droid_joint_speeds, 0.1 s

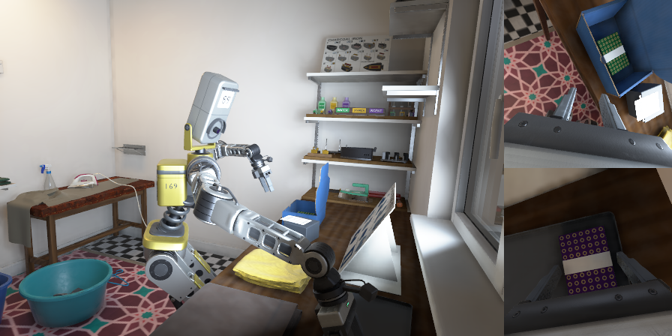R joints 108 91 -126 54 -80 49 0, 345 -764 29, 35 -27 -90, -61 -79 0, 102. L joints 104 73 -93 136 -98 76 -97, 385 227 153, 40 -14 -90, 26 -93 26, 44. Torso joints 300. Base. Camera 16 -1306 507, 18 97 -16, 98 -17 3

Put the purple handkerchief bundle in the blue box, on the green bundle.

[-0.01, -0.01, -0.01, -0.01, 0.02, -0.01, -0.01, 0.33, 0.00, 0.00, 0.00, 0.00, 0.00, 0.00, 0.00, 0.60, 0.000, 0.000, 0.000, 0.00]
